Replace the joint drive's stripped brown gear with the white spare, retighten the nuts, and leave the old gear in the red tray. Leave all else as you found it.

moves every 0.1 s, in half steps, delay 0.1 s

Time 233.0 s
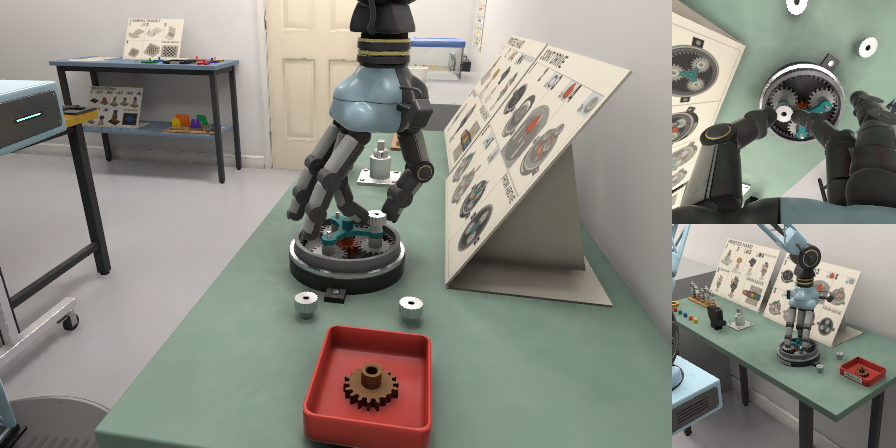C524 R513556392500600501404501471017t500478675i530594676m500519677r470598675e435413435

hold
Rt500527487m500459477r500499500
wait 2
R502502497t500514495m500478491
Rt500500501m500499500r500501500
Rt500499500m500500501
Rm500500499
R501502498t500500499m500500499
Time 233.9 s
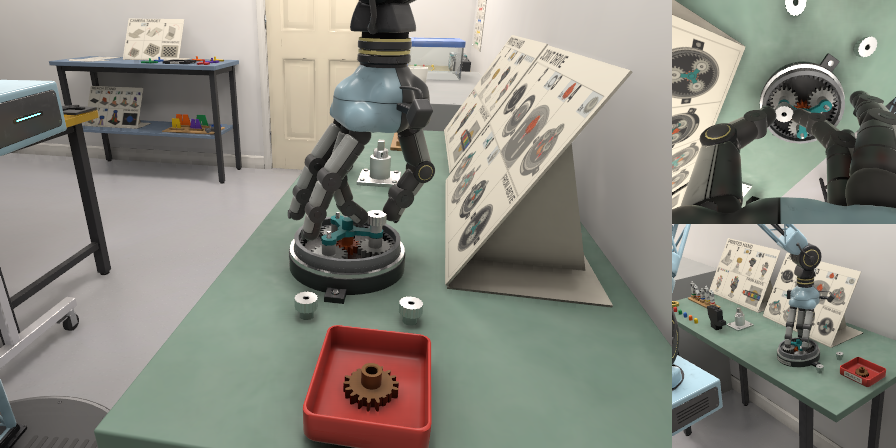C524 R513556392500600501404501472022t500476675i530594676m500521678r470598675e435413435

R500502500499498502500t500500499
Rt500496500i500502499m500504500r500501499
Rt500493500i500515492m500507500r500514492
Rt500491500i500520489m500508500r500516490
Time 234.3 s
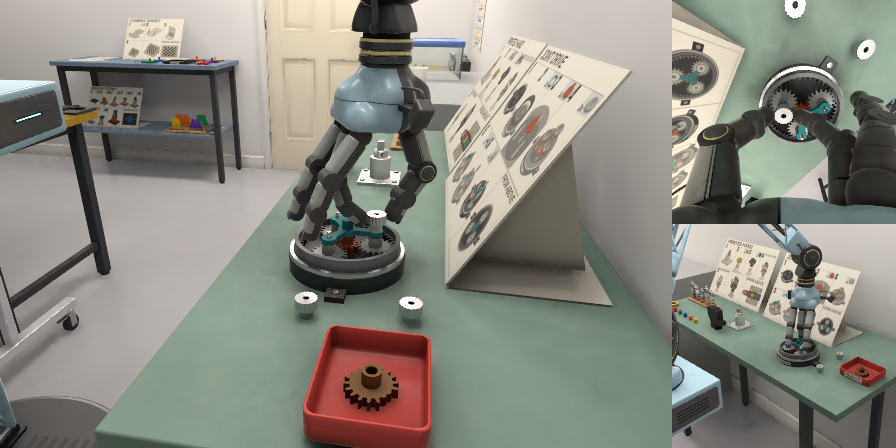C524 R513556391500600500404500471026t500474675i530595676m500524677r470598675e436413435

Rt500495500i500522486m500504500r500516490
R501500503t500499501i500516489r500513490
R501490503i500511491r500512491
R499478502
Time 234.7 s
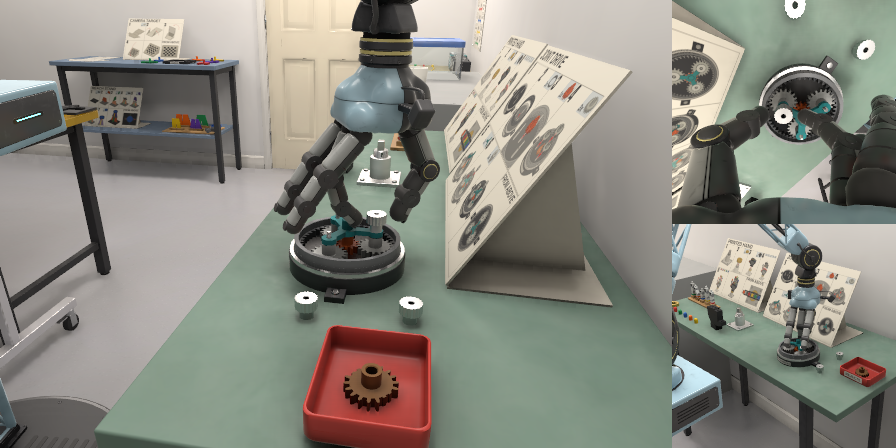C524 R513556391500600500404500471038t500468676i530620661m500529678r470617663e435412435

R494470494500486500500i500502498r500505496
R489468484500470500500r500502498
R479478472500448500500i500503497
R473492468500432500500i500505496
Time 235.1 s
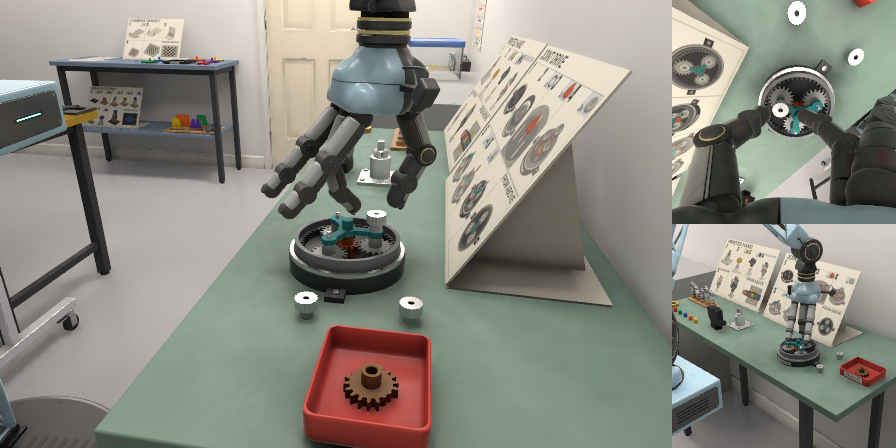C524 R511549389500600500410500457037t500469676i530620661m500529677r470624658e431407430

R474502466500424500500r500503497
R474506466502422501500i500503497
R476508470502422501500i500504496
R477510472500424500500
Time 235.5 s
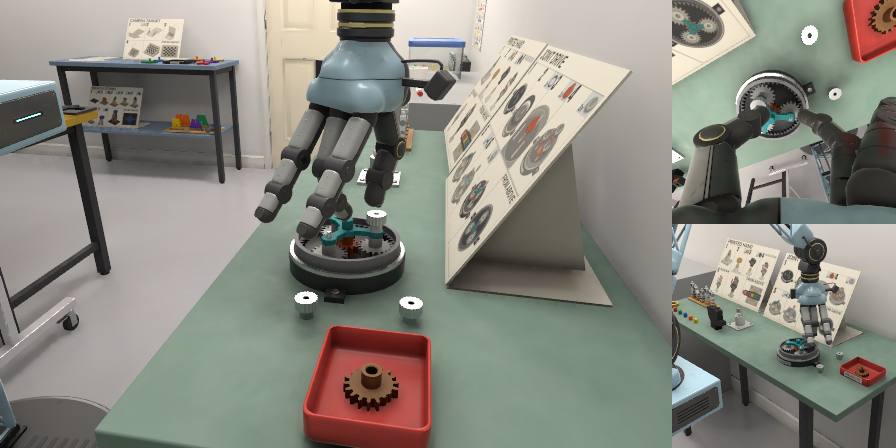C524 R505549381500600500447500415037t500469676i530621660m500529677r470622660e429402418

R479512476500424500500
R481514477500422500500
R482514475502422501500
R483514478502422501500
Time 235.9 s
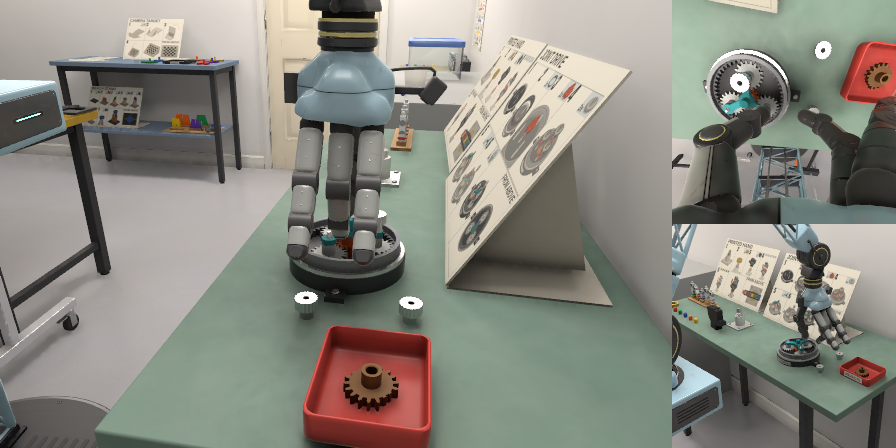C524 R501552375500600500502500400037t500469676i530621660m500529677r470622659e428399407

R481516477500424500500
R481516477500424500500
R481514477500422500500
R482514475502422501500
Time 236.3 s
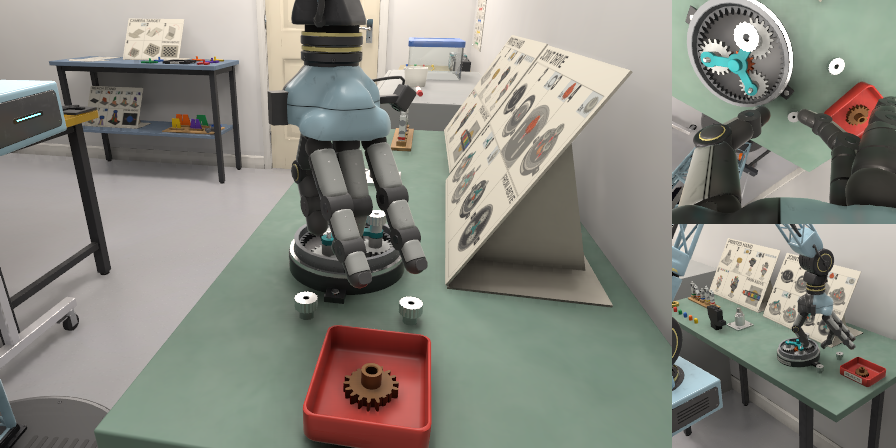C524 R497555370500600500556500417037t500469676i530621660m500529677r470622659e427398398

R481514477502424501500
R481514477500424500500
R484514479501428498500
R485514482500436500500
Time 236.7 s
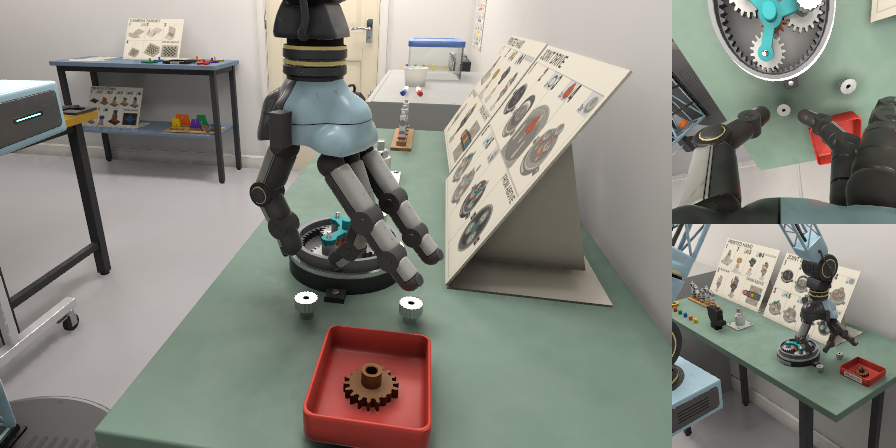C524 R493557365500600500592500461037t500469676i530621660m500529677r470622659e426397387

R488510486500454500500
R492506493500472500500
R497504498500488500500
hold
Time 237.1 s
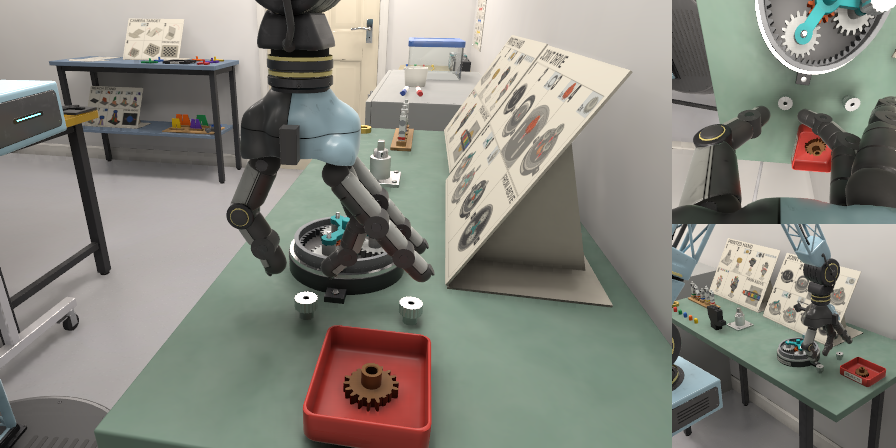C524 R491559362500600500600500491037t500469676i530621660m500529677r470622659e425397383

R501502503
hold
R502502501500500500500
hold
R501502503
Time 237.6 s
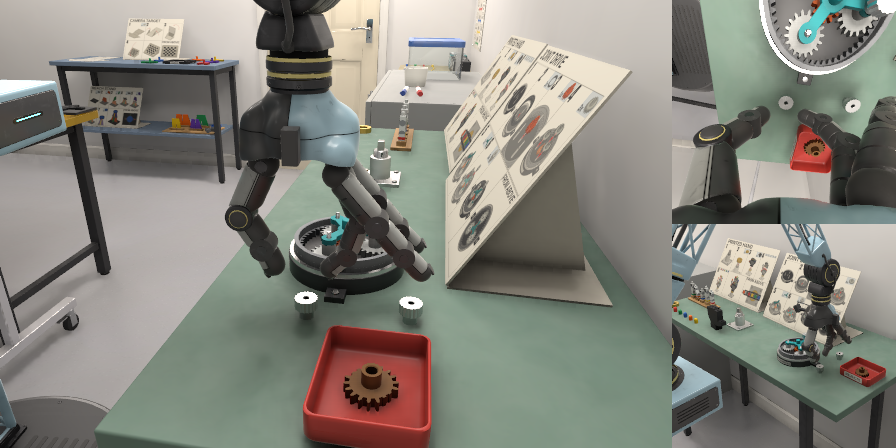C524 R491559362500600500600500491037t500469676i530621660m500529677r470622659e425397383

hold
R501504503
R503514502
R506528501
R505542503
R503548502
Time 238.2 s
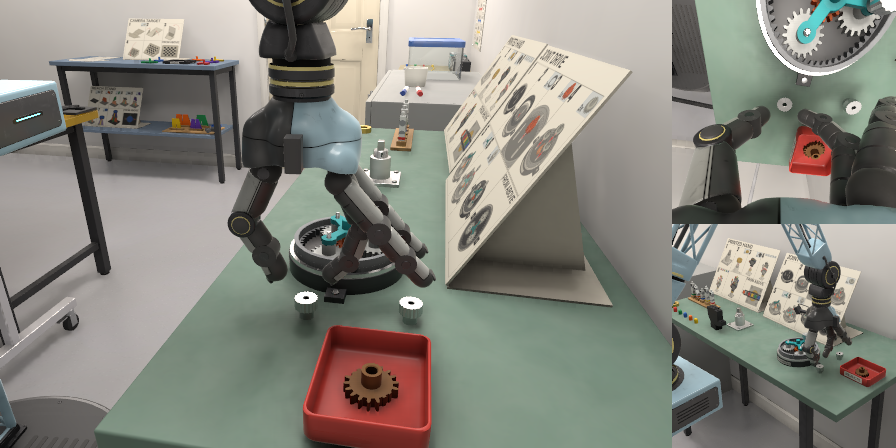C524 R492563362500600500600500491037t500469676i530621660m500529677r470622659e429400382

R502540501
R501526503
R501512503
hold
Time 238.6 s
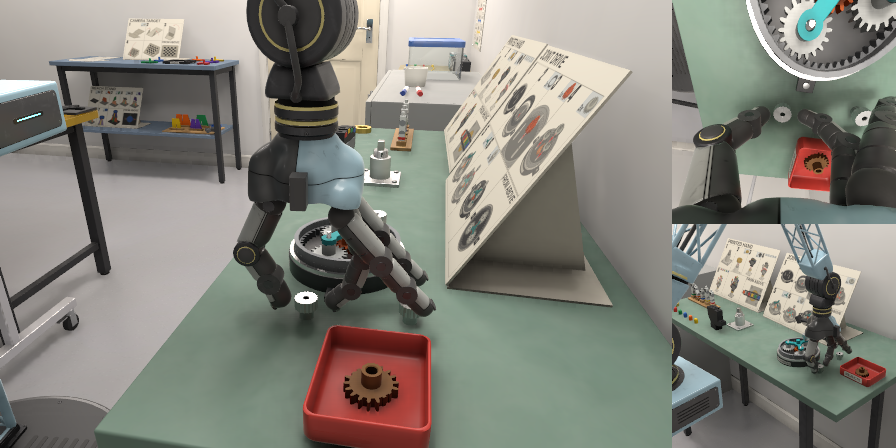C524 R492570362500600500600500491037t500469676i530621660m500529677r470622659e433403382

R499502502
hold
hold
hold
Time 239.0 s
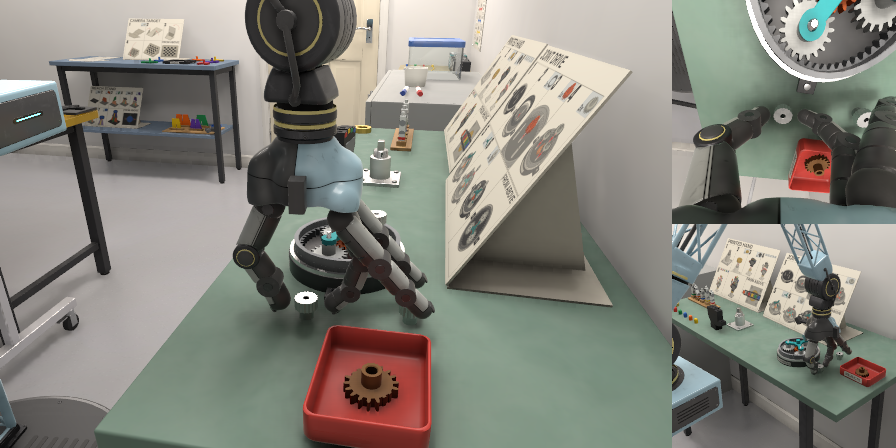C524 R492570362500600500600500491037t500469676i530621660m500529678r470622659e433403381

Rt500504500i500504496m500498501r500503497
Rt500506500m500494501
Rm500491501
Rt500506500i500504496m500495500r500503497
Rt500501499m500498499
Rt500511497i500503498m500486495r500502499
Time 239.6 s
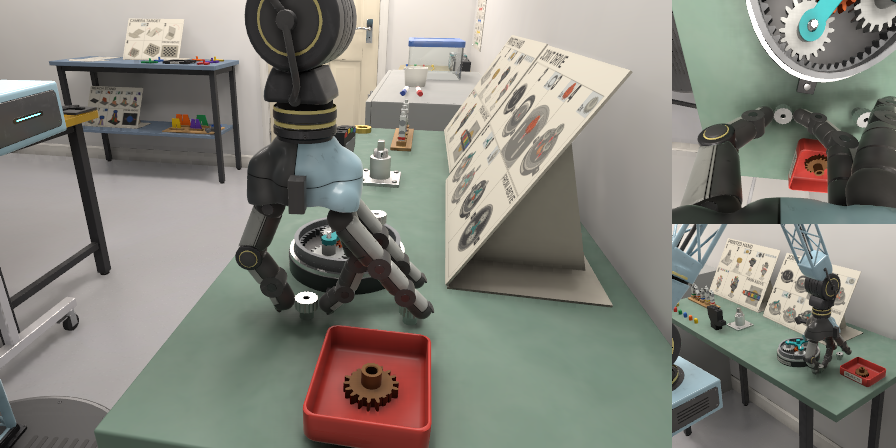C524 R492570362500600500600500491024t500475676i530620661m500522679r470621660e433403382

Rt500519493i500499500m500472488r500498501
Rt500528487i500496503m500459478r500495504
R501496503t500529486i500492506m500458476r500492506
R501484503t500527488i500492506m500460479r500492506
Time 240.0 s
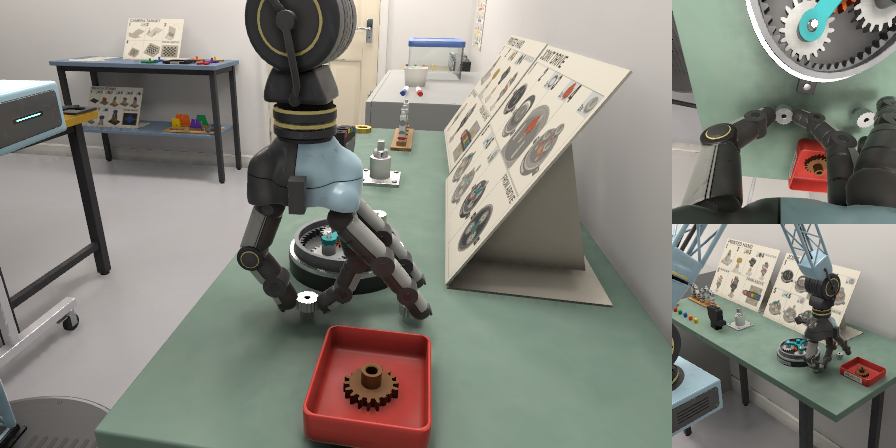C524 R492570362500600500600500491018t500478675i530618662m500520677r470618662e433403382

R501466505500492500500t500524489i500492506m500462480r500492506
R502450508500476500500t500523490i500492505m500463481r500492505
R504440514500456500500i500492505m500464482r500492505e457470482
R504438521500438500500t500522491i500492505m500465483r500492505e455472478
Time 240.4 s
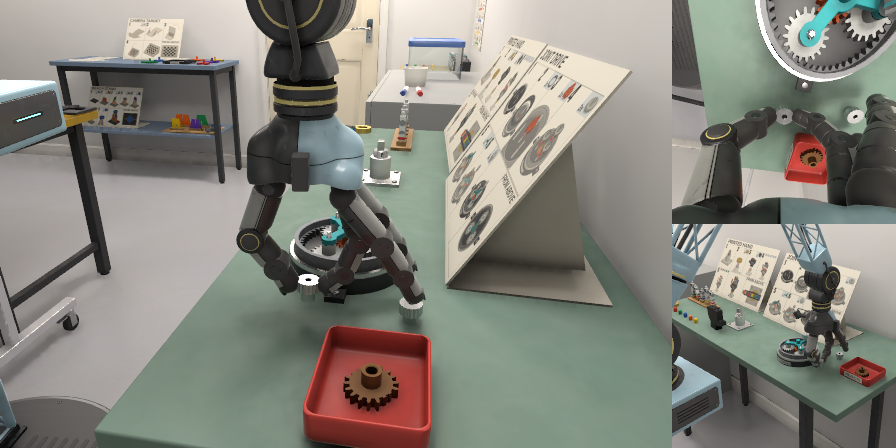C524 R492561363500600500600500503018t500478675i530608669m500520677r470608669e426398382

R505444526500426500500i500492505r500492505
R507454527499422502500r500493504
R509464533499422502500r500496502
R510478538500422500500
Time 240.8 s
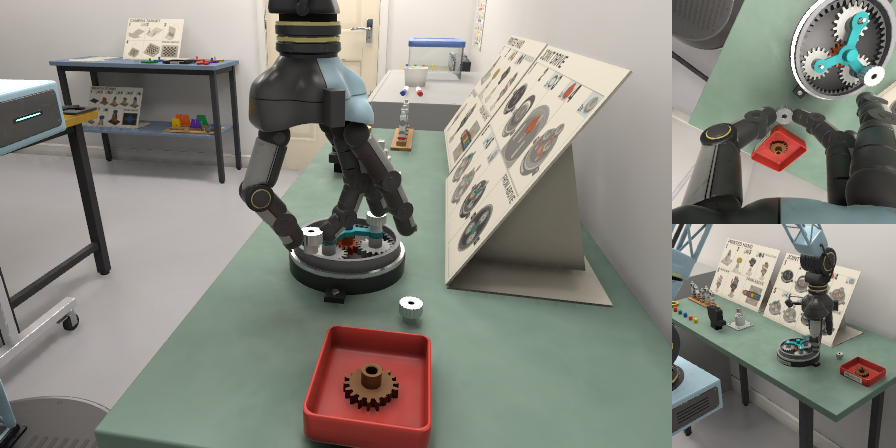C524 R493551367500600500588500548018t500478675i530600674m500520677r470601674e420394381

R509488540502424501500t500521491m500466483r500499500
R510496543502424501500
R510500546500422500500i500500499m500467484r500498501
R509502547500422500500r500497501
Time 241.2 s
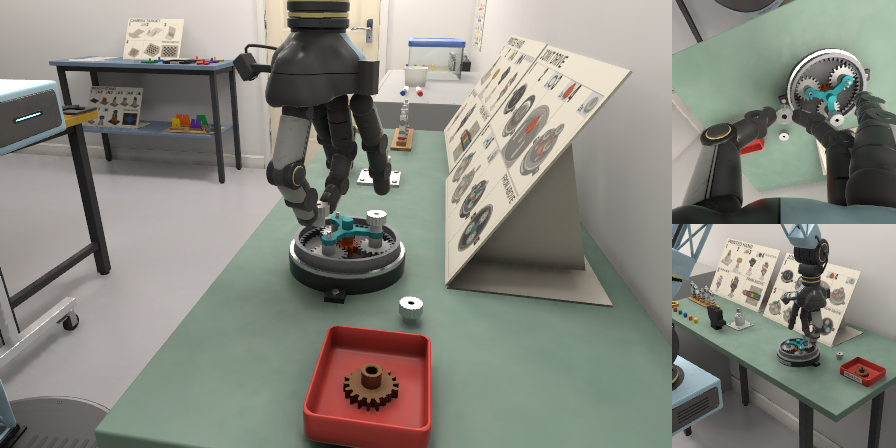C524 R495547376500600500540500591018t500478675i530599675m500520677r470598675e418394377

R510502546500424500500
R510502546501424498500i500496501m500466483
R509500547503424499500
R508500546502422501500
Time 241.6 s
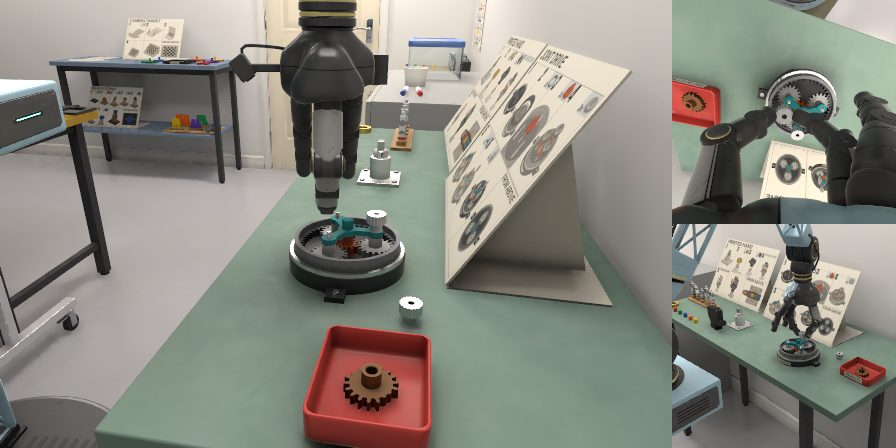C524 R497547386500600500484500599018t500478675i530597675m500520677r470595676e420395374

R510502546500422500500
R510502546501424498500
R510500546501424498500
R509502545500424500500
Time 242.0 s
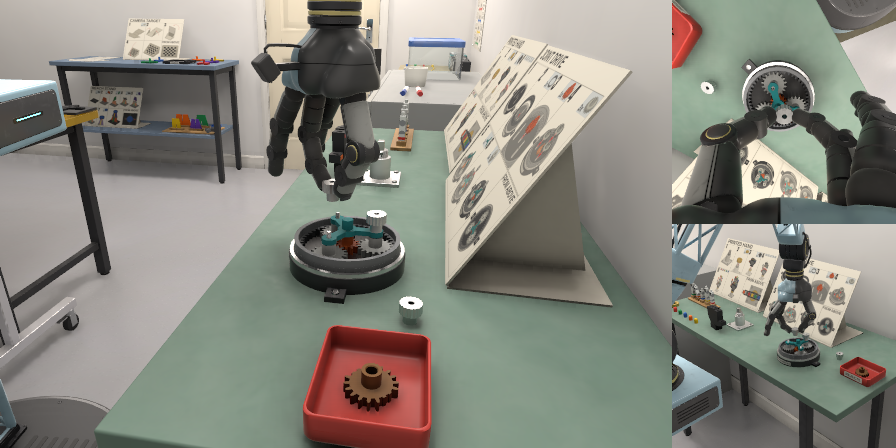C524 R499547395500600500433500574018t500478675i530595676m500520677r470595676e423398371

R508510537500436500500
R504524528500458500500
R503530515501478498500
R502526508501490498500
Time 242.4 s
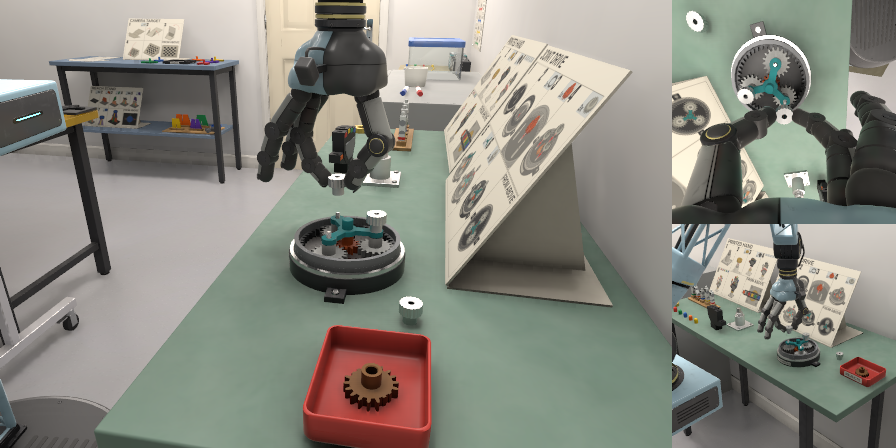C524 R501550401500600500409500541018t500478675i530595676m500520677r470595676e427401369

R500516504
hold
hold
hold
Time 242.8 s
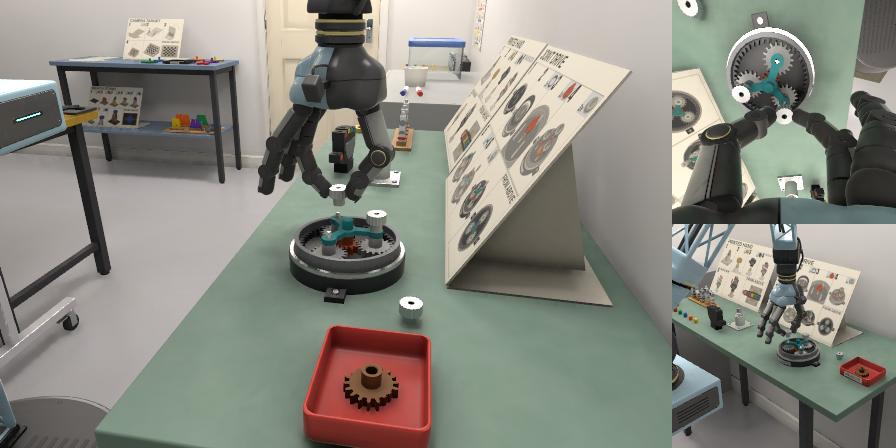C524 R501552402501600500408500539018t500478675i530595676m500520677r470595676e428402369

hold
hold
R500508500497500505500
R500514500497500510500
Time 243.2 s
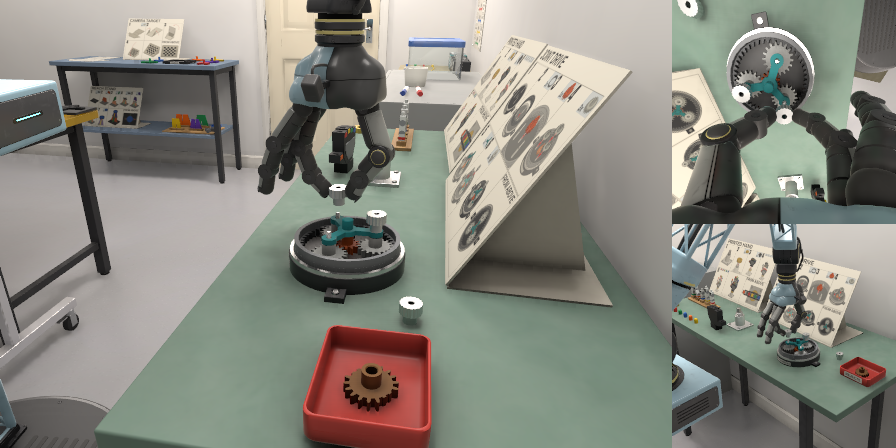C524 R500552402499600500408500539018t500478675i530595676m500520677r470595676e429403369

R502518501497500510500
R502516501
R499514502
R501512503
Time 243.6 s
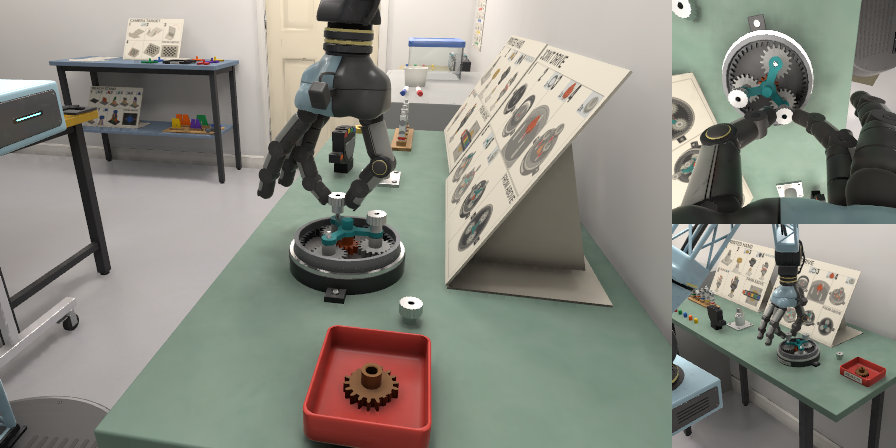C524 R501555401495600498408496539018t500478675i530595676m500520677r470595676e432405369

R501508503
R501504503500502500500
R499502502500504500500
R499502502500512500500
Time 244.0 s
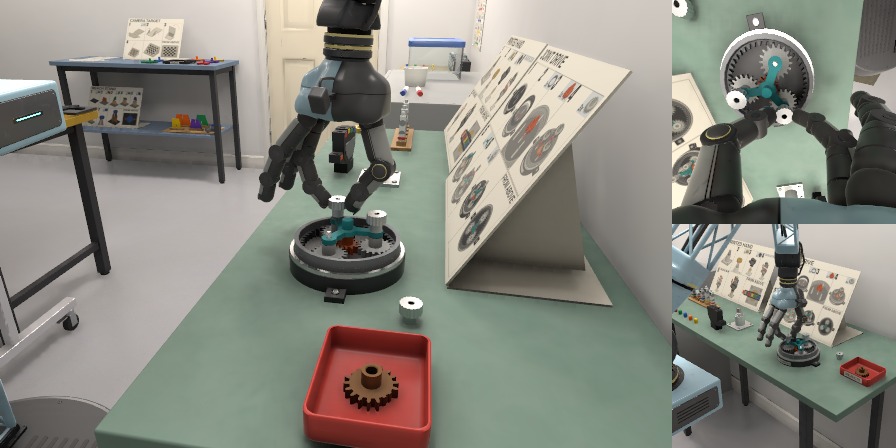C524 R501556402495600499408496540018t500478675i530595676m500520677r470595676e433406369

R500502500500538500500
R500502500499566502500
R500502500499580502500
R500502500500584500500
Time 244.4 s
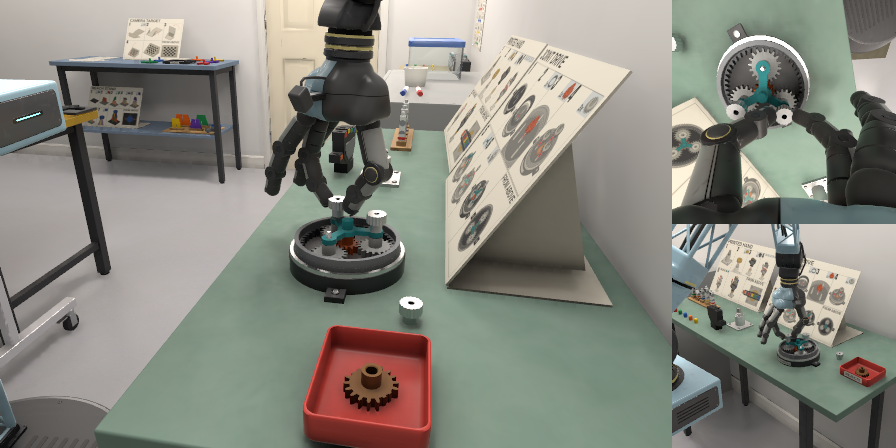C524 R501556401495600500427496568018t500478675i530595676m500520677r470595676e433405371

R498502499500584500500
R498502499499582502500
R498502499499582502500
R497502501500582500500
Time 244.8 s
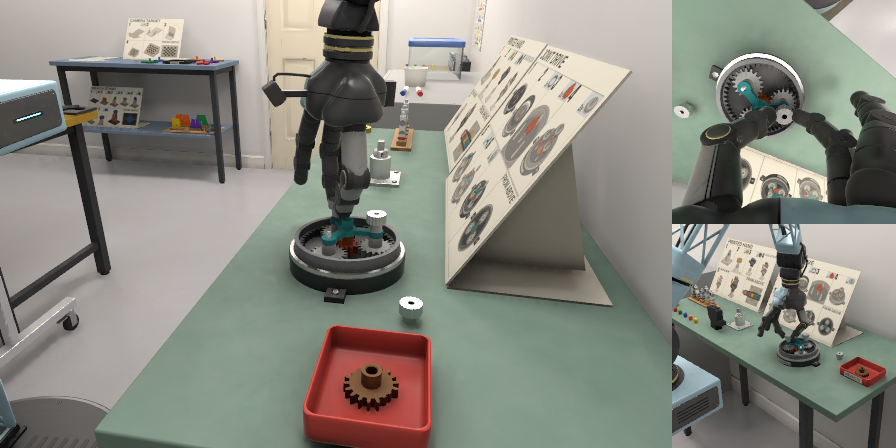C524 R501556401496600504487496599018t500478675i530595676m500520677r470595676e431402379

R497504501498582499500
R499504502499582502500
R499502502499582502500
R499502502499582502500
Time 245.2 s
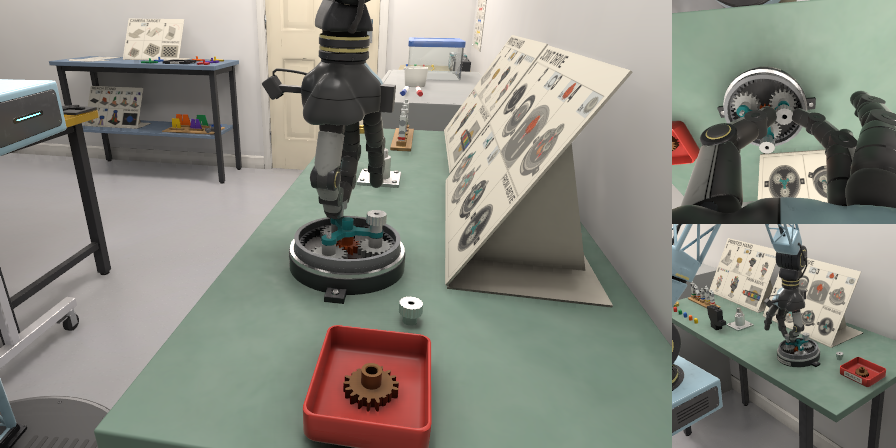C524 R501556401499600505546496589018t500478675i530595676m500520677r470595676e429400386

R498504503498582499500
R498504503498582499500
R498502503500582500500
R500504504499582502500
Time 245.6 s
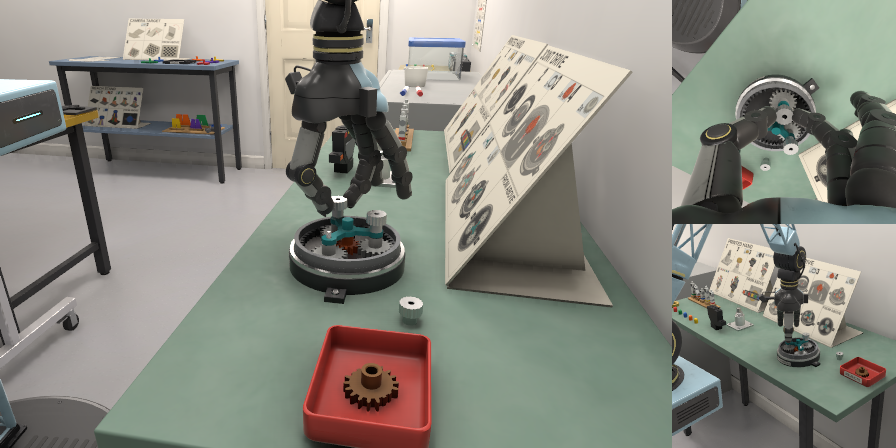C524 R501556401502600505585496553018t500478675i530595676m500520677r470595676e428398392

R500504504499582502500
R499504506499582502500
R499504506498582499500
R499504506498582499500
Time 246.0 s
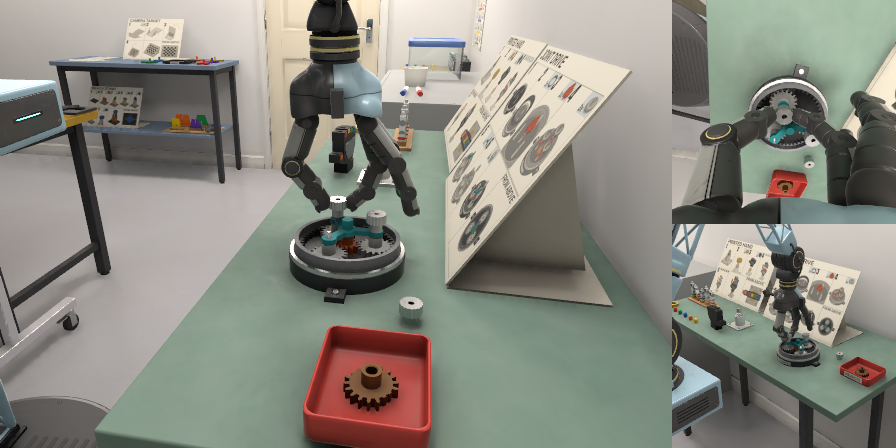C524 R501556401504600504600497494018t500478675i530595676m500520677r470595676e427398401

R499504506498582499500
R499504506499582502500
R499504506499580502500
R500504507499580502500
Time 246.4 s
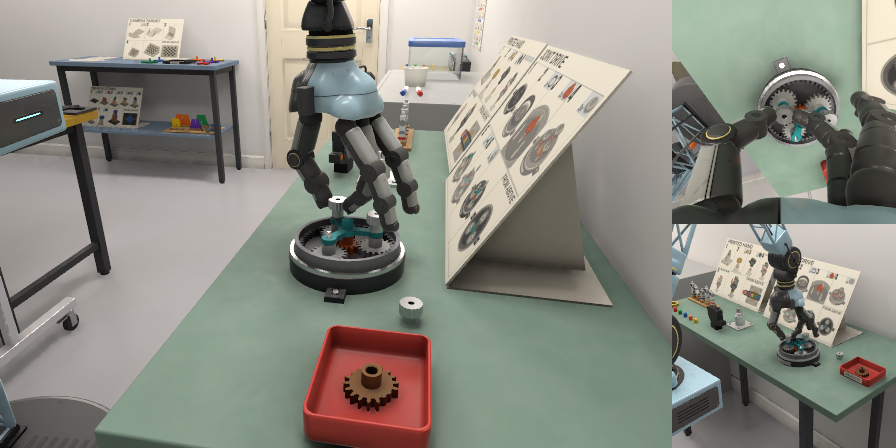C524 R500556401505600500574496432018t500478675i530595676m500520677r470595676e425398413

R500504507498582499500
R501504505498582499500
R501504505497582501500
R501504505499582502500
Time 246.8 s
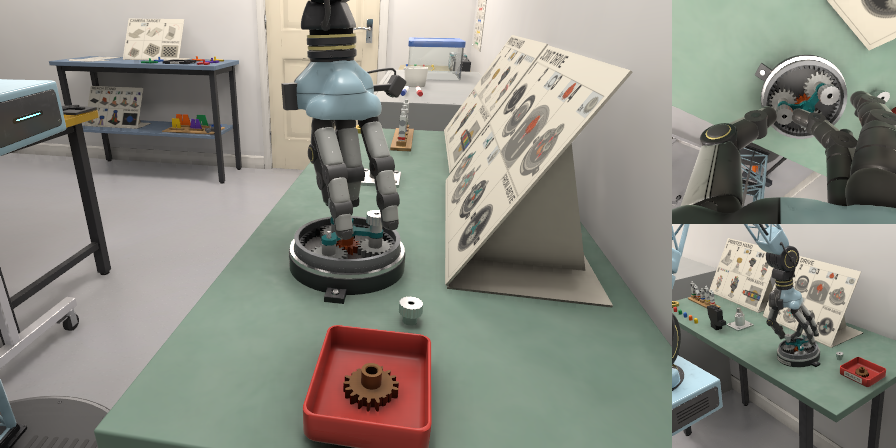C524 R500556402504600497521496402018t500478675i530595676m500520677r470595676e425400424

R501504505500582500500
R501504505498582499500
R501504505497582501500
R502504504499582502500
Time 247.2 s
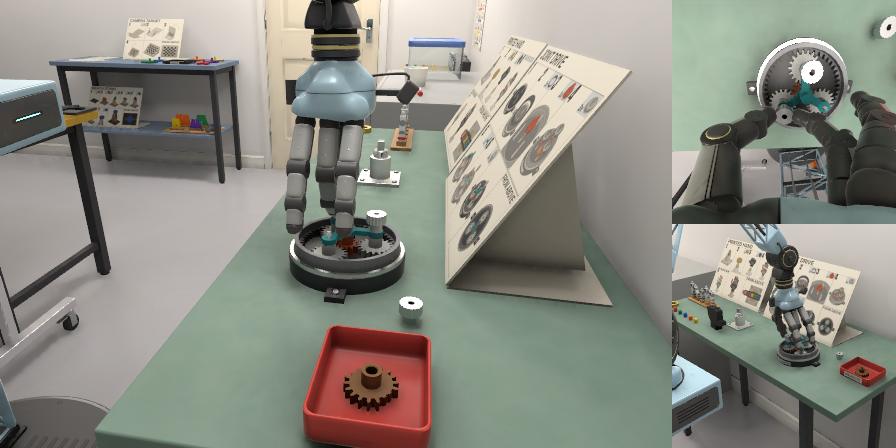C524 R501556402502600495461496408018t500478675i530595676m500520677r470595676e425404435

R502504504500582500500e509520533
R501504503498580499500
R501504503497580501500
R502504501499576502500
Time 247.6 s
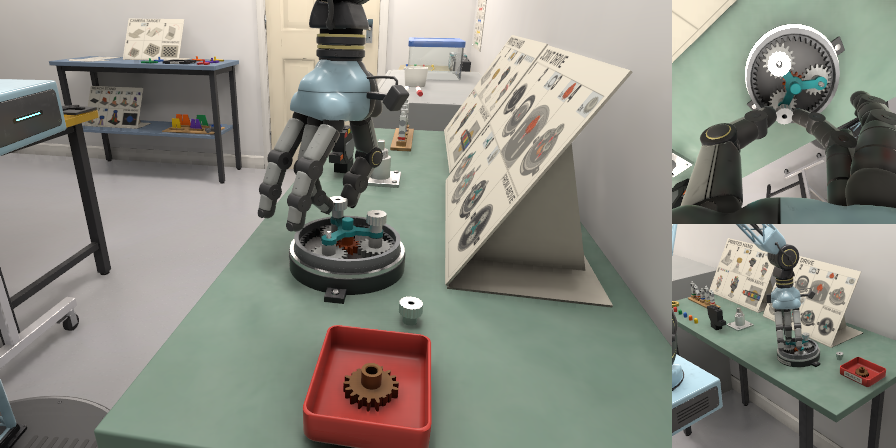C524 R501556402499600495416496446018t500478675i530595676m500520677r470595676e425409445

R501504503500548500500
R501504503500518500500
hold
hold
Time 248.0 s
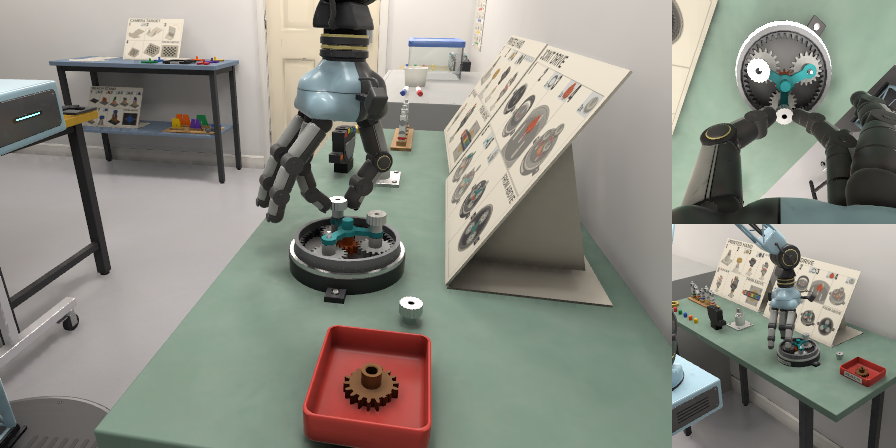C524 R501556402498600496406496466018t500478675i530595676m500520677r470595676e426412448

Rt500516494m500473488
R499502502500496500500t500506498m500490497
R501500503500494500500t500499500m500500501
R501498503500488500500m500501500
R499496502500460500500
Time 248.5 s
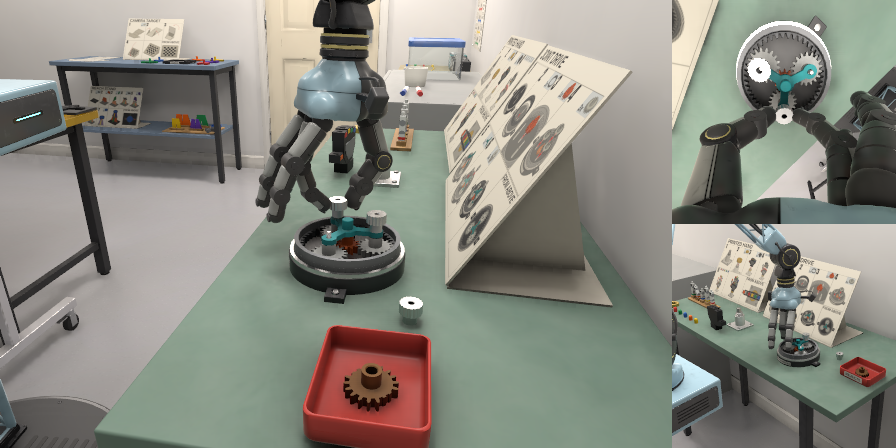C524 R501556402498600496407496463021t500477675i530595676m500522678r470595676e426411448

R499496502503432499500t500499500m500500499
R500496500504418500500t500497500i500502499m500502499r500502499
R500498500504416500500m500503499
R499500502504416500500t500497500
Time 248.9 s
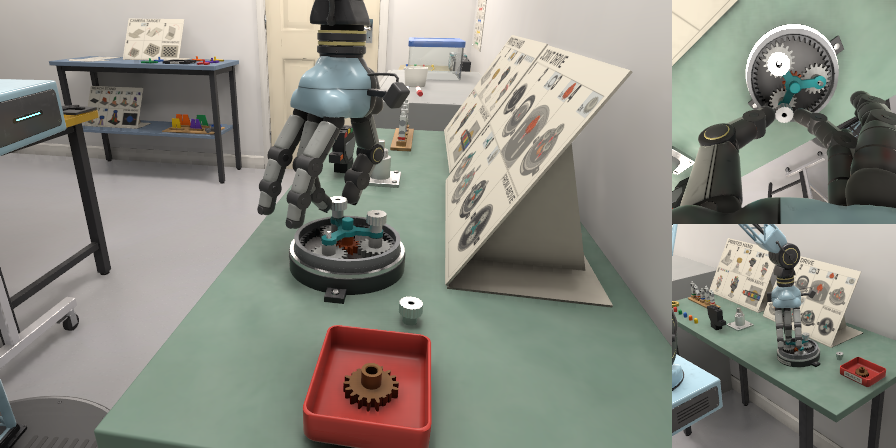C524 R501555402500600497435497424025t500475675i530595675m500523678r470596676e425405438

R499502502504416500500i500512494m500502500r500512494
R500502500503418502500i500516491r500519489
R500502500503418502500t500499501i500521488m500501501r500519488
R501500503503416502500i500517489r500516489
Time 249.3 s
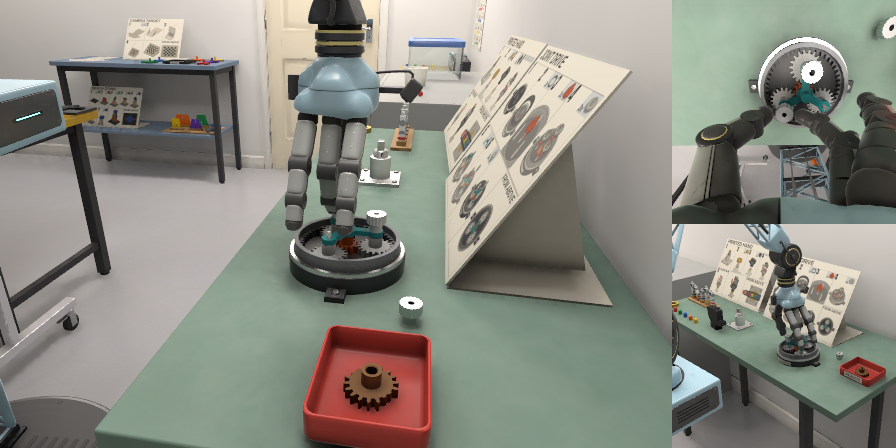C524 R501555402500600499492499400030t500473675i530608669m500526677r470609669e426402427

R499502502502416501500t500499500i500511491r500511491
R501502503500418500500t500499500i500506495r500507494
R501502503500418500500i500504497r500503497
R501500503502418501500r500505496
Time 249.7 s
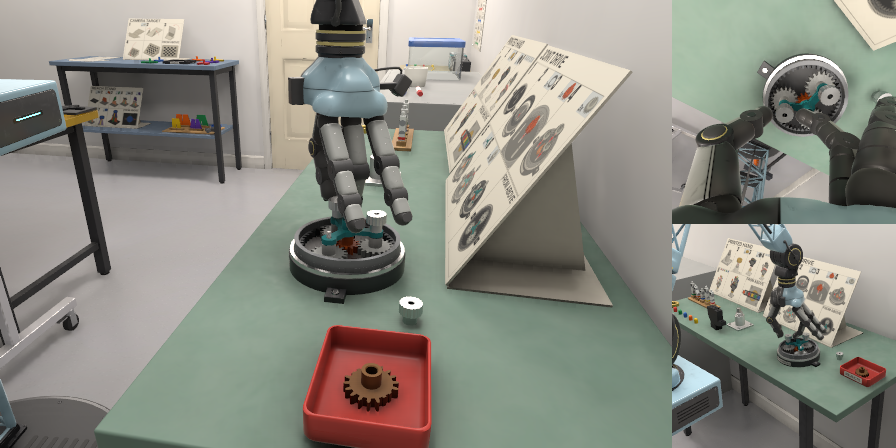C524 R501555402500600499552499414032t500472676i530621661m500527678r470620661e426400418

R499502502502418501500r500505496
R500502500502418501500r500504496
R502502501502416501500
R502502501500416500500r500502498
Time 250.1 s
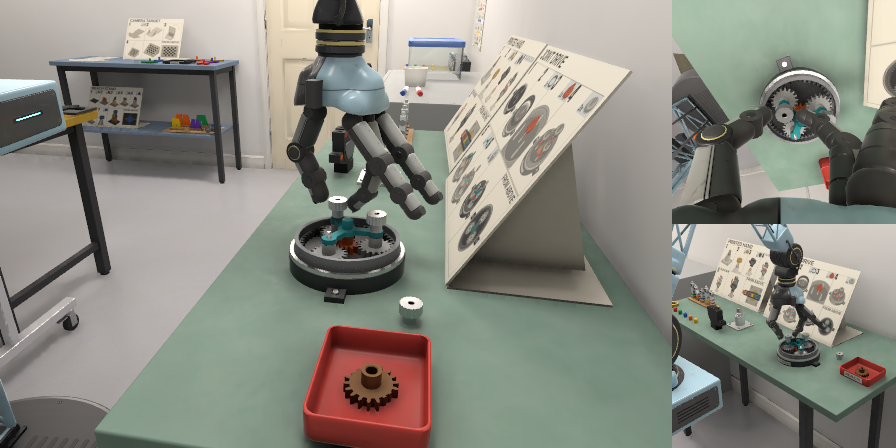C524 R501554402500600500592500460032t500471676i530623658m500527678r470623659e427399410

R501502503501418498500r500503497
R501502503502418501500r500503497
R500502500502418501500r500504496
R500502500500418500500
